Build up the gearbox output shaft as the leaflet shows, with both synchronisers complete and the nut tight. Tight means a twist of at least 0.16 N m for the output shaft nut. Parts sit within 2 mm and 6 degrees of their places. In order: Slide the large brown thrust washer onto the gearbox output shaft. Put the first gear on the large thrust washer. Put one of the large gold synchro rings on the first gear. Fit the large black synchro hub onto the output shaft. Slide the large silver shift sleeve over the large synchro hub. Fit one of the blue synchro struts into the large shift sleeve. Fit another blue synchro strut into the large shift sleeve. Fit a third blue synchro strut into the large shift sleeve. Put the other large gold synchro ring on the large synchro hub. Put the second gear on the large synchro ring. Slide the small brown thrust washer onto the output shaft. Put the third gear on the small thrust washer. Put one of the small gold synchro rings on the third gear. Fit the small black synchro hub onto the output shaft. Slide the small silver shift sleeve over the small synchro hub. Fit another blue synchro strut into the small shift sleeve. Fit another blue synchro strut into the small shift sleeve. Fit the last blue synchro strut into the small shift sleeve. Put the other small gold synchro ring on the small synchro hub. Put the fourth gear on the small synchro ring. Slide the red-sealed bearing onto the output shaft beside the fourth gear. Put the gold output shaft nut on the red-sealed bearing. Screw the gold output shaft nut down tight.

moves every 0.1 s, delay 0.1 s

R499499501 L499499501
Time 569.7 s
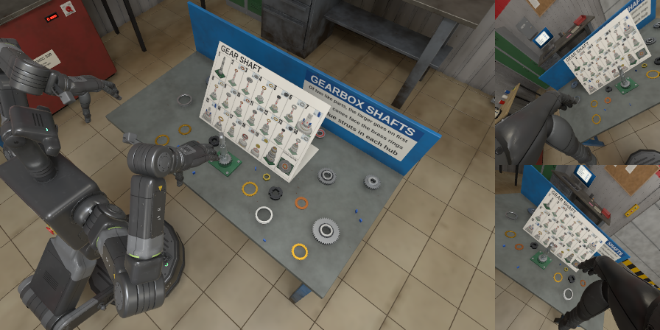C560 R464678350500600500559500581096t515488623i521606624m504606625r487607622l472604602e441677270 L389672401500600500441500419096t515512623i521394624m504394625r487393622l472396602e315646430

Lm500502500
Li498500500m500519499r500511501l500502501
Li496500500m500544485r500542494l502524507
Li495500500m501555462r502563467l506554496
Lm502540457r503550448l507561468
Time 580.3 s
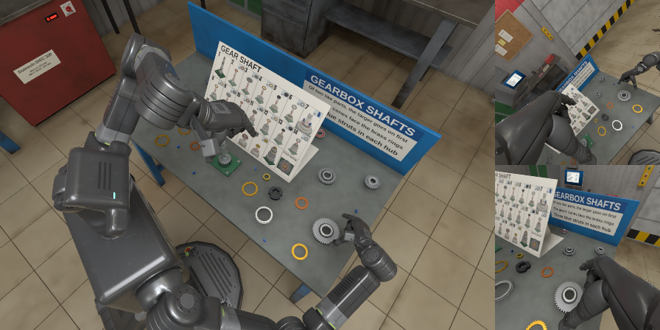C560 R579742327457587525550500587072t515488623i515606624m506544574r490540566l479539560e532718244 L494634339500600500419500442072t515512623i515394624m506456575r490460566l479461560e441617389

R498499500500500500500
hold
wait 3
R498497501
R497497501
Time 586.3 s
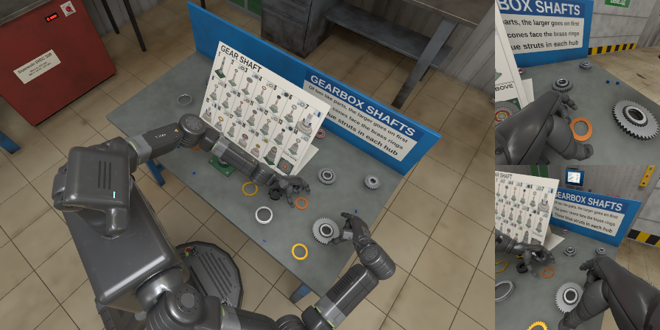C560 R579742327457587525550500587072t515488623i515606624m506544574r490540566l479539560e532718245 L556774369540579453424500435050t515498624i515409625m506456575r490459566l479461559e450708404

L501504498
L502503499
L502503499
L502503498
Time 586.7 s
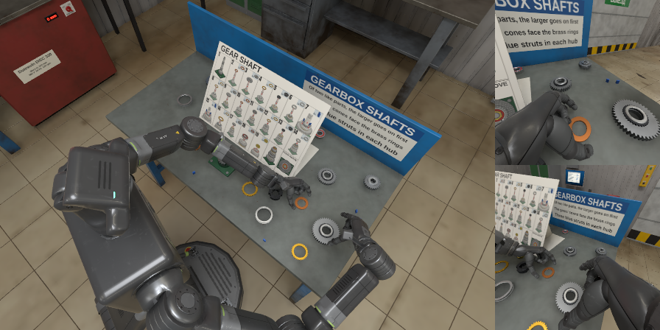C560 R579742327457587525550500587072t515488623i515606624m506544574r490540566l479539560e532718245 L557776368540579453424500435050t515498624i515409625m506456575r490459566l479461559e451709402

L502504498
L502504498
L501504500
L500504500
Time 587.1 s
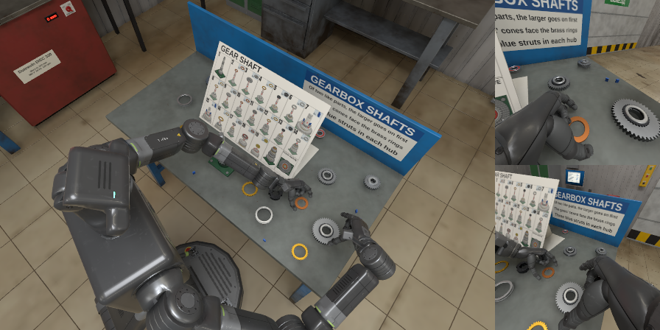C560 R579742327457587525550500587072t515488623i515606624m506544574r490540566l479539560e532718245 L558778367540579453424500435050t515498624i515409625m506456575r490459566l479461559e452710400

L499504500
L499503500
L499502500e503498499
L499501500e503498499
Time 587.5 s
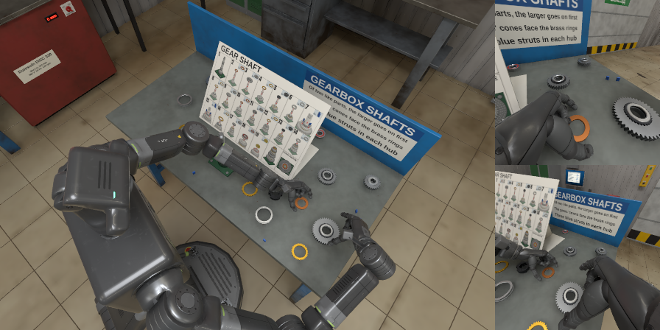C560 R579742327457587525550500587072t515488623i515606624m506544574r490540566l479539560e532718245 L558780367540579453424500435050t515498624i515409625m506456575r490459566l479461559e452711399

L499502500
L499502500
L498502500
L498498500t499500500
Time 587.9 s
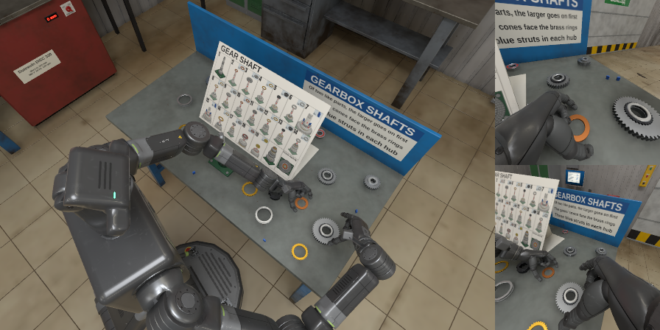C560 R579742327457587525550500587072t515488623i515606624m506544574r490540566l479539560e532718245 L558781367540579453424500435050t516498624i516409625m506456575r490459566l479461559e453711399

Lt498500500i499500500
hold
hold
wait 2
Lt500497498i500506493
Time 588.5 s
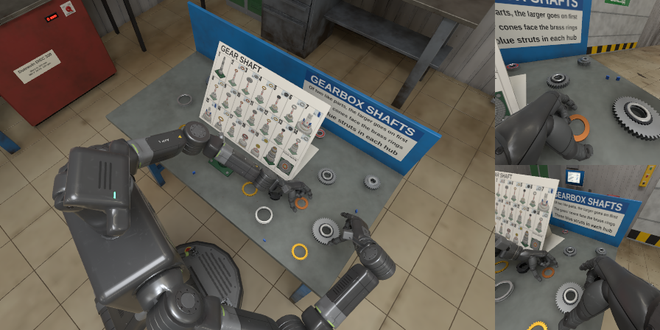C560 R579742327457587525550500587072t515488623i515606624m506544574r490540566l479539560e532719245 L558781367540579453424500435051t515498624i515408625m506456575r490459566l479461559e453711399

L498499500t500493493
Lt500494493i500505493
Lt500497494i500503494
Lt500497496i500501499
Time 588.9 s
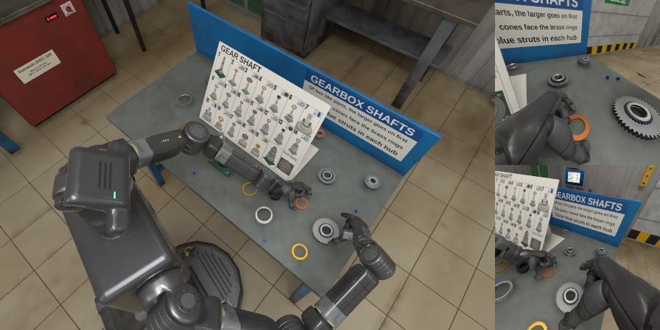C560 R579742327456587525550500587072t515488623i515606624m506544574r490540566l479539560e532719245 L558781367540579453424500435039t515491617i515417616m506456575r490459566l479461559e452711399

Lt500492498i501507499m500500498r500500499
Lt500498496i500501498m500500499r500501500
Lt500495500i500505499m500500499r500500499
Lt501490499i501510498m500500497r500500497l500500498
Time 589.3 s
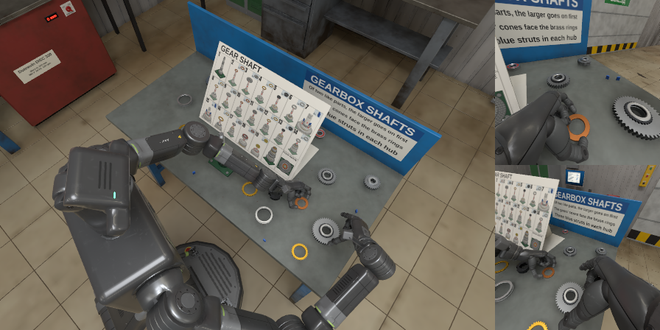C560 R579742327456587525550500587072t515488623i515606624m506544574r490540566l479539560e532719245 L558781367540579453424500435033t515486614i515420614m506456574r490460566l479461559e452711399

L499500500t500502499i500498499m500500501r499500500l500500501
L499503500r500500501l500500501
L498505500r500500502
L498505501
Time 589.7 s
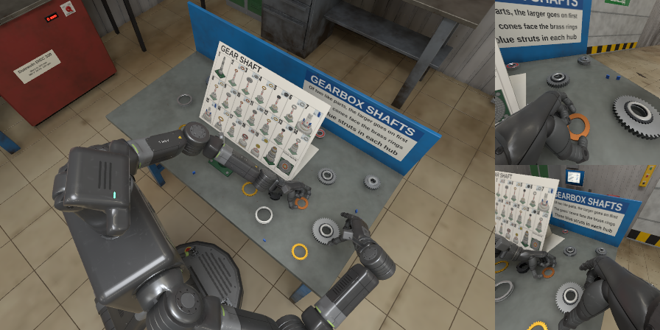C560 R579742327457587525550500587072t515488623i515606624m506544574r490540566l479539560e532719245 L558782367540579453424500435034t515487613i515419613m506456574r490460566l479461559e452712398

L499504501t501496494i501504494
L499503501t502489494i502510495
L499502500t502489495i502511496
Lt499500501i500501501
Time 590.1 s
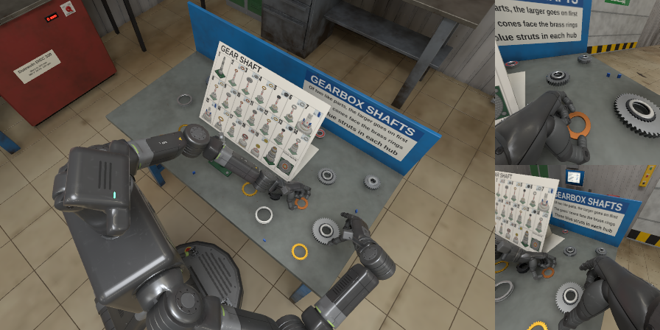C560 R579742327457587525550500587072t515488623i515606624m506544574r490540566l479539560e532719245 L558784367540579453424500435031t517485608i516421609m506456574r490460566l479461559e452713398

Lt499497501i500504500m500500497r500500498l500500498
Lt499495501i500505500r500500497l501500497
Lt500493499i500506498m500500497
Lm500500497r500500497l501499497
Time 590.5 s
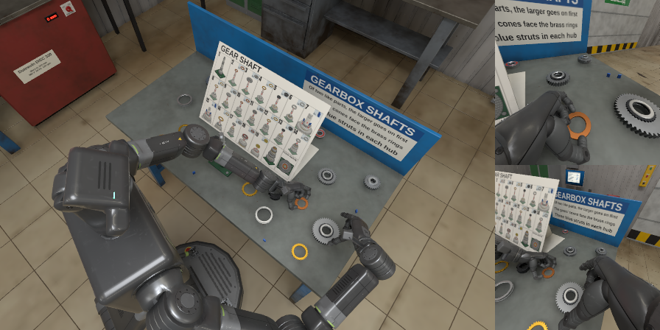C560 R579742327457587525550500587072t515488623i515606624m506544574r490540566l479539560e532719245 L558784367540579453424500435031t516485610i516422610m506456571r490460563l479461557e453713397

Lt500492498i501507497m500500497r500500497
L498500500i501508498m500500497l500500498
L498498500m500500497r500500497l500500498
L498495500
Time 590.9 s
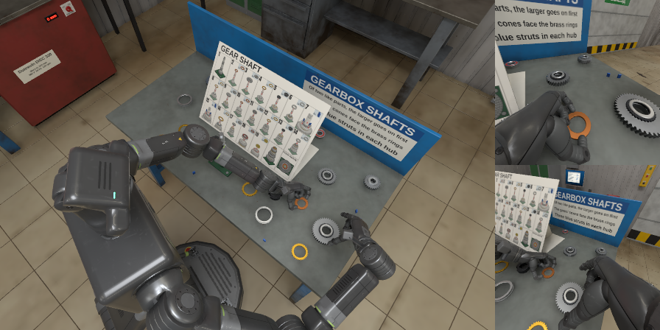C560 R579742327456587525550500587072t515488623i515606624m506544574r490540566l479539560e532719245 L558784367540579453424500435031t516485609i516422609m506456568r490460560l479460554e452713398

L498489501t499492498m500500497r500499497l500499498
L496483502
L489476507500496500500m500500497l500499498
L480471511500492500500m500499498r499499498e483490523
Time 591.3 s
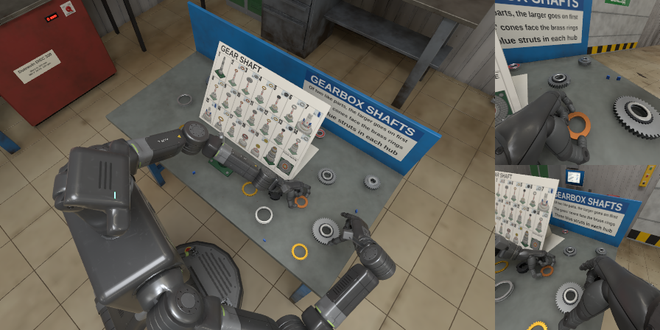C560 R579742327456587525550500587072t515488623i515606624m506544574r490540566l479539560e532719245 L556778368541579454425500434031t516485609i516422609m506456564r490459558l479459552e450711401

L468466518500487500500e474491529
L460463523500483500500e468491531
L456462526500481500500r500498499l500499500e466490529
L455461526500481500500e467489525
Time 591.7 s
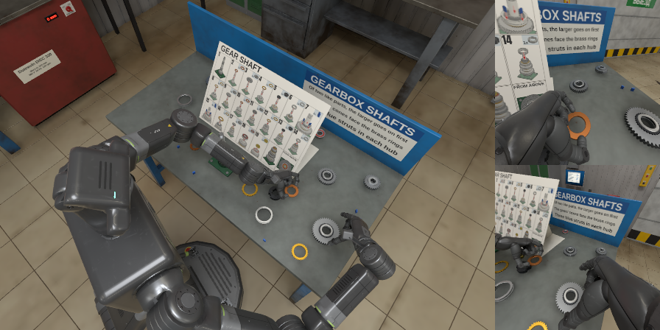C560 R578742327456587525550500587072t515488623i515606624m506544574r490540566l479539560e532719245 L542764377550579464441500419031t515485609i516422609m506455563r490458556l478459551e438707413

L455461526500481500500e469487522
L454461527500480500500e470487520
L454461527500480500500e472486518
L454461527500480500500e473485516
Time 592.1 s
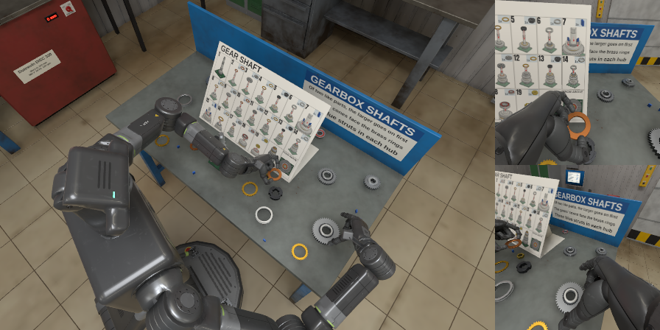C560 R579742327456587525550500587072t515488623i515606624m506544574r490540566l479539560e532719245 L524749388558579479465500406031t515485609i516422609m506455563r490457556l478458551e425702421

L455461527500480500500e475484514
L454460527499480500500e475483512
L455461526499480501500e478483510
L455461527500480501500e478483509
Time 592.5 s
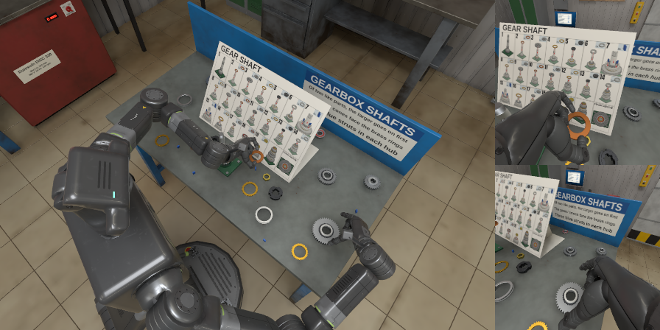C560 R579742327457587525550500587072t515488623i515606624m506544574r490540566l479539560e532718245 L506733399562579495492500400031t515485609i516422609m506455563r490457556l478458551e415695426

L453465528500480501500e475485508
L452470528500480500500e473485507
L453480528500481500500e471487505
L455490527500482500500
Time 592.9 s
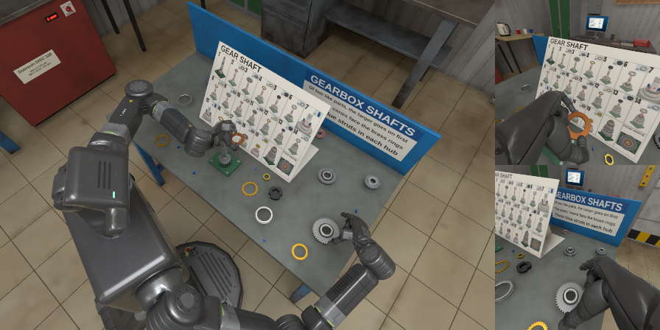C560 R578742327456587525550500587072t515488623i515606624m506544574r490540566l479539560e532719245 L487722410561579512519500402031t515485609i516422609m506455563r490457556l478458551e404689429

L463502523500485501500
L472510517500489501500
L485514509
L493515504500498500500
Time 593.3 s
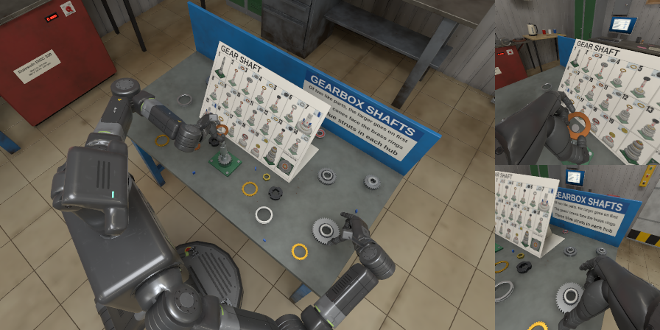C560 R578742328457587525550500587072t515488623i515606624m506544574r490540566l479539560e532718245 L476724418558579521534500406031t515485609i516422609m506455563r490457556l478458551e394690429

L498510500
hold
hold
hold
hold
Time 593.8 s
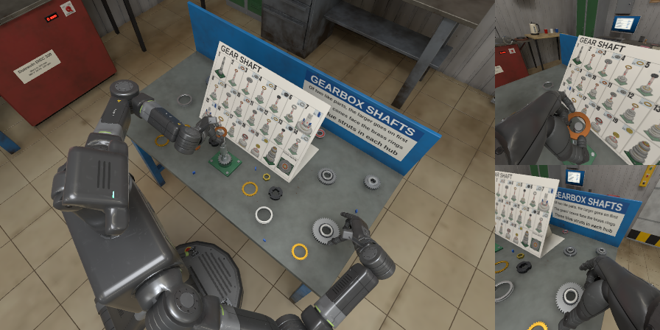C560 R578742328457587525550500587072t515488623i515606624m506544574r490540566l479539560e532718245 L475727418558579521534500406031t515485609i516422609m506455563r490457556l478458551e394691429

hold
hold
L500499499
hold
Lt501492498
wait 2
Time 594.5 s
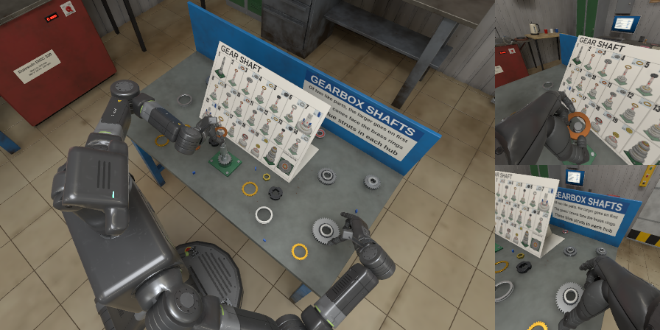C560 R578742327457587525550500587072t515488623i515606624m506544574r490540566l479539560e532718245 L476727418558579521534500406031t516485609i516422609m506455563r490457556l478458551e394691429

L500502500
L501505500
L501511499
L500517499
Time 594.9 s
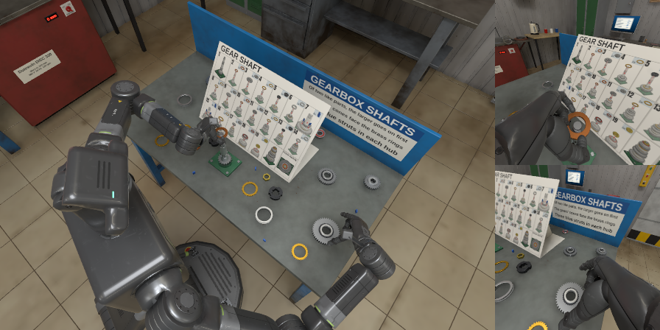C560 R578742327457587525550500587072t515488623i515606624m506544574r490540566l479539560e532718245 L476730418558579521534500406031t516485609i516422609m506455563r490457556l478458551e394692429

L499527499e500509498
L498536500e499512497
L499543500e501515496
L499546499e502518495
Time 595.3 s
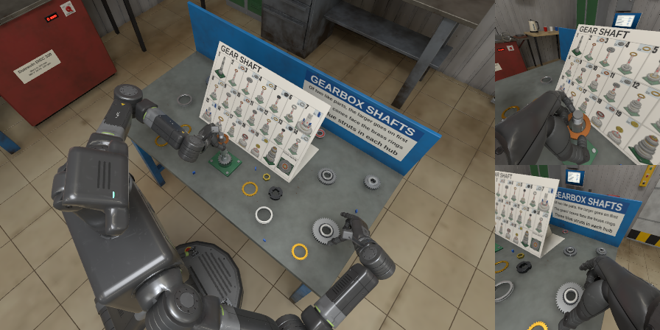C560 R578742327457587525550500587072t515488623i515606624m506544574r490540566l479539560e532719245 L476744418558579521534500406031t516485609i516422609m506455563r490457556l478458551e394697427

L499542499e502517495
L499534499e500518494
L498524500e498516493
L498517499e497513494
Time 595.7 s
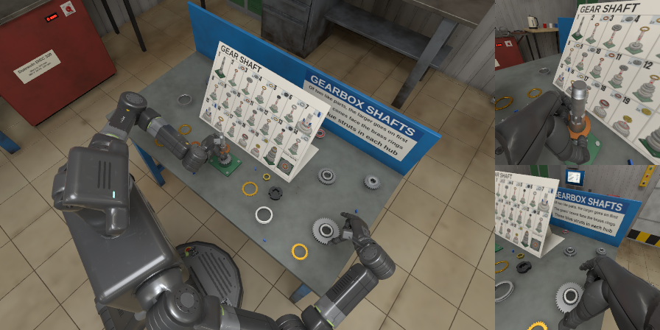C560 R579742328457587525550500587072t515488623i515606624m506544574r490540566l479539560e532719245 L476759418558579521534500406031t516485609i516422609m506455563r490457556l478458551e394704425

L499510499e498509496
L499508499e498509496
L499506500e497509496
L499505500e497508496
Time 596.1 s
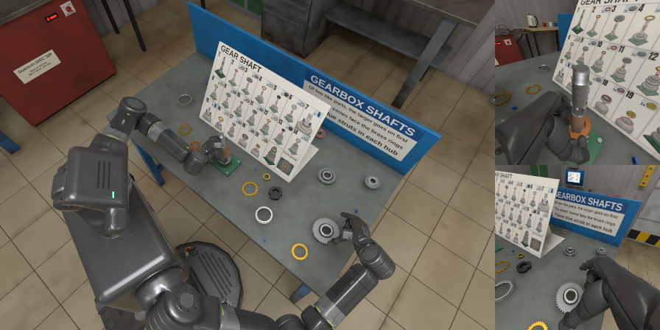C560 R578742327457587525550500587072t515488623i515606624m506544574r490540566l479539560e532719245 L476763418558579521534500406031t516485609i516422609m506455563r490457556l478458551e393708423

L499503500
hold
hold
hold
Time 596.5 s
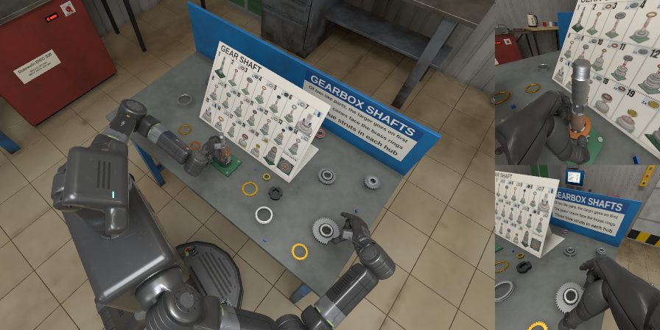C560 R578742327457587525550500587072t515488623i515606624m506544574r490540566l479539560e532718245 L476764418558579521534500406031t516485609i516422609m506455563r490457556l478458551e393709423

L499505500e499507496
L499512500e496513493
L499518499e495517491
L499519499e495518490
L499517499e496515491
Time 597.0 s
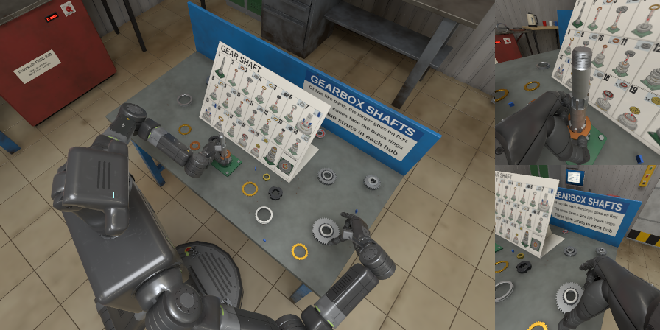C560 R578742327457587525550500587072t515488623i515606624m506544574r490540566l479539560e532719245 L476769418558579521534500406031t516485609i516422609m506455563r490457556l478458551e391715420

L499512500e497511493
L499507500e497508494
L499506500t500494499i501506499e497507495
Lt500498500i500502500
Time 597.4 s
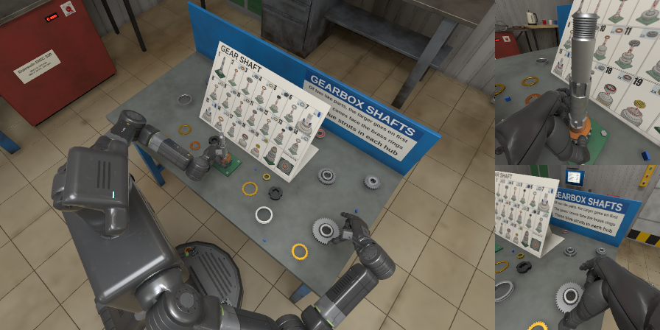C560 R578742327457587525550500587072t515488623i515606624m506544574r490540566l479539560e532718245 L476774418558579521534500406031t516485609i516422610m506455563r490457556l478458551e390719417

Lt500501501i500499501
Lt500502502i500498502
Lt499502503i499498504
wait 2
Lt499500501
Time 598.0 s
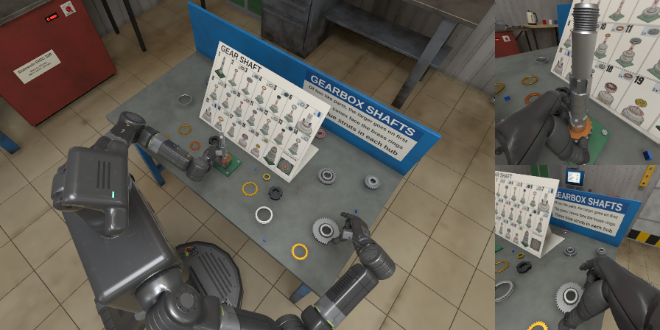C560 R578742327457587525550500587072t515488623i515606624m506544574r490540566l479539560e532718245 L476775418558579521534500406035t515488613i515419614m506455563r490457556l478458551e390719417

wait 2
R501505500500501500500 L496494498i501500499
R503513500500503500500 L491488497t501500500
R505523501500504500500 L481488493m500500501r500501501l500500501e483498498
R507530501500505500500 L471491489t500501499m500501505r500502504l501502503e475499496
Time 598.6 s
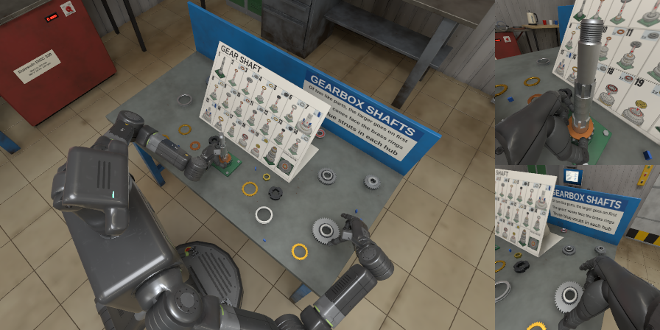C560 R580747328457587526552500585072t515488623i515606624m506544574r490540566l479539560e531720245 L473771417558579521534500406035t516488613i516419613m506455563r490457556l478458551e386718417

R509538502500507500500 L466494483i499499500m500502507r500501503l501503504e473499495
R510542502500508500500 L468493478500501500500t499503503i499496504m500501507r500502506l500501504e475500493
R510539502500507499500 L480492469500505500500t500506509i499491512m500500506r500501504l500501502e484508490
R508533501500506499500 L494491461500509501500t500512511i500490511r500500504l500500502e493517486
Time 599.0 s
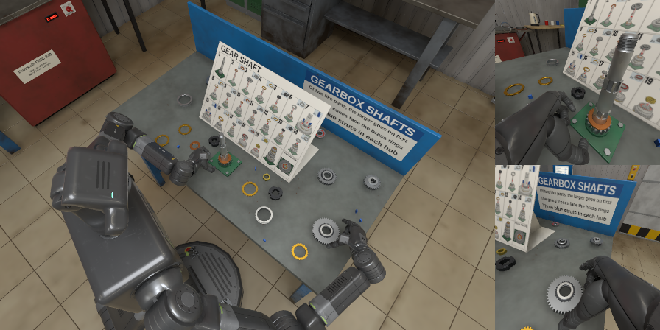C560 R584763329460586530560500580072t515488623i515606624m506544574r490540566l479539560e528724248 L461769408558579519532500405041t515491616i514414619m506457572r490460562l478460556e377718414

R506524501500505499500 L508490452500512502500t500516508i500486507r500500502
R504515501 L519489448500513502500t503516502i501486500m500500501r500500502l501500502
R502508500500502500500 L532491451500515502500t501510499i501490498r500500502
L544492459500515502500t499506499r500500502l500500502e545524488
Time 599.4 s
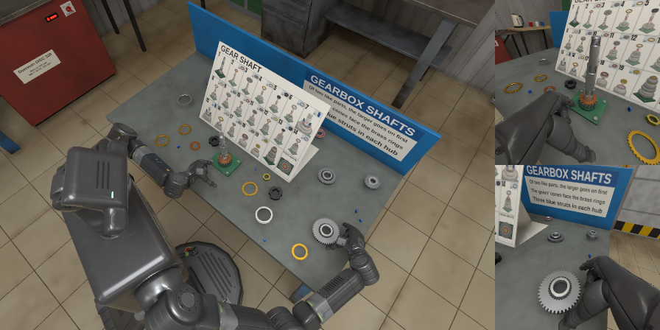C560 R586770329461587532564500577072t515488623i515606624m506544574r490540566l479539560e527726251 L468765388558581509514500401066t517509624i515399625m506457574r490459565l479461558e384729408

L554494468500515502500l500500502e551517490
L558496473499514501500e552512490
R500499500 L559497475499514501500e550508490
L558497476500514501500e549504489
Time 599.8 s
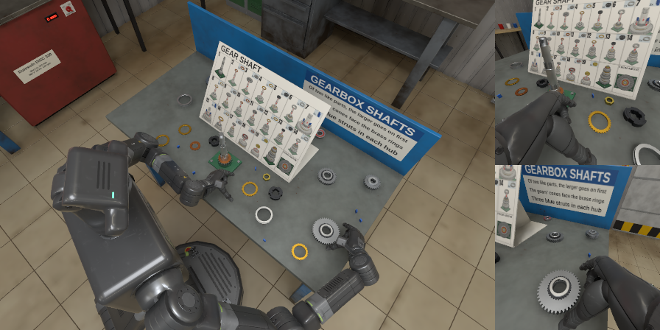C560 R586770329461586532564500577072t515488623i515606624m506544574r490540566l479539560e527727250 L491764376557582497495500400069t515512623i515399625m506457574r490459566l478461560e405735404

L558497476500514502500e548501488
L557499476500514502500e546498486
L558500475500514501500e545496485
L557502476500514501500e544493484
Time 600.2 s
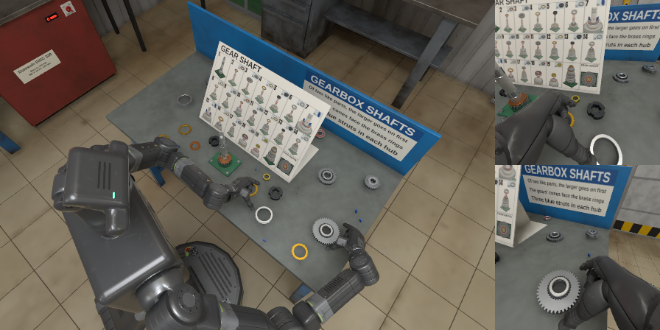C560 R586770329461587532564500577072t515488623i515606624m506544574r490540566l479539560e527727250 L515764366553584487475500403069t515512623i515399625m506457574r490459566l478461560e424735399

L558503476500514501500e543491482
L557505476501514501500e544486483
L558506475501514501500e544483481
L557507476501514501500e542483477
